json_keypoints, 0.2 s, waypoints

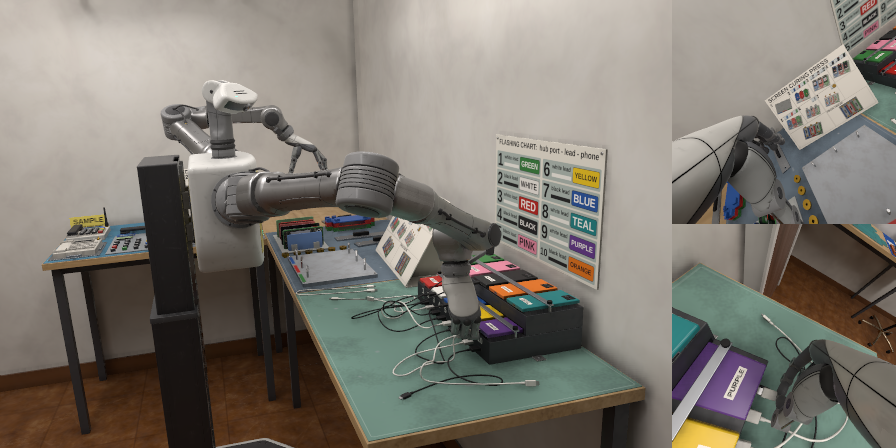R 540 -425 64, 13 39 -91, -18 -89 -41, 0, tips 18 39 122, 22 53 123, 7 48 68, -11 47 61. L 356 448 333, 0 0 -100, -100 0 0, 104, tips 9 10 133, 25 -112 135, 6 -113 135, -11 -113 131. Base. Camera -4 -1508 633, 22 95 -24, 97 -24 -5
{"right": {"points": [524.7, -472.6, 173.3, 541.6, -416.3, 68.2, 537.9, -434.2, 59.9], "thumb": [17.8, 39.0, 122.0], "index": [22.0, 53.2, 123.1], "middle": [7.3, 48.2, 68.0], "ring": [-10.8, 46.6, 60.8]}, "left": {"points": [355.9, 448.0, 453.0, 293.9, 448.1, 333.1, 417.6, 448.2, 332.8], "thumb": [8.8, 9.9, 133.1], "index": [24.9, -112.4, 134.8], "middle": [6.5, -112.6, 135.3], "ring": [-11.4, -113.2, 131.3]}, "base": [0.0, 0.0, 0.000]}

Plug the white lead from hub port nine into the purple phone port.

{"right": {"points": [529.1, -471.9, 173.8, 545.8, -415.8, 68.6, 542.1, -433.7, 60.4], "thumb": [18.8, 47.4, 119.2], "index": [21.9, 45.6, 118.4], "middle": [7.3, 48.2, 68.6], "ring": [-10.8, 45.8, 61.7]}, "left": {"points": [355.8, 447.5, 453.1, 293.8, 447.6, 333.2, 417.5, 447.6, 333.1]}, "base": [-0.1, 0.0, 0.000]}
